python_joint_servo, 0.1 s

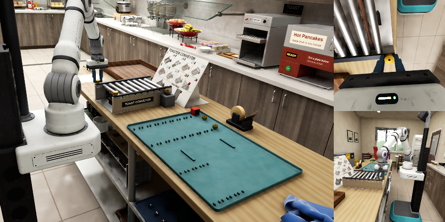R joints -59 37 95 0 48 145, 354 489 126, 0 0 -100, -100 -7 0, 27. Torso joints 582. Base. Camera -152 -1054 635, 50 77 -39, 85 -52 6
arm.servo_j([-1.030, 0.643, 1.664, -0.002, 0.833, 2.534])
arm.gripper.move(0.027)
torso.move(0.582)
base.move(0.000, 0.000, 0.000)

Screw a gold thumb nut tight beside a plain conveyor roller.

arm.servo_j([-1.031, 0.644, 1.664, -0.002, 0.833, 2.535])
arm.gripper.move(0.040)
